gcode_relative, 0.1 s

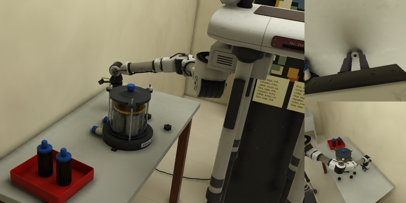R 786 -270 14, 2 -1 -100, 32 -95 2, 21. Base. Camera -6 1224 880, 32 -84 -43, -91 -40 9

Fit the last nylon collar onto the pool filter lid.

G91 G1 X0.0 Y0.0 Z8.1 A0.0 B0.0 C0.0 S0.0
